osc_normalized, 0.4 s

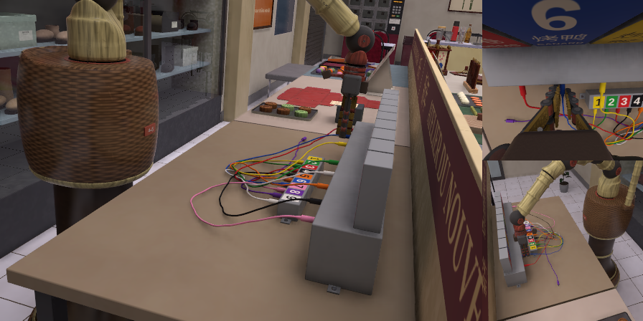R 722 274 112, -3 0 -100, 0 -100 0, 10. Base. Camera 838 -1137 486, -28 90 -34, 94 32 7

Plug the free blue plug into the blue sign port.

[-0.035, -0.003, -0.014, 0.000, 0.000, 0.000, 1.00, 0.000, 0.000, 0.000]
